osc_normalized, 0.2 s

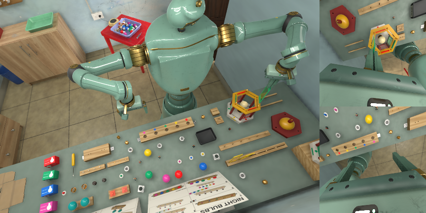R 337 -320 309, -1 1 -100, 0 -100 -1, 110. L 356 389 314, 0 -1 -100, -44 -90 0, 2. Base. Camera 767 -185 1042, -51 0 -86, 19 98 -11

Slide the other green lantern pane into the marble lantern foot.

[0.000, 0.000, 0.000, 0.000, 0.000, 0.000, -1.00, -0.007, -0.001, -0.118, 0.000, 0.000, 0.000, 1.00, 0.000, 0.000, 0.000]
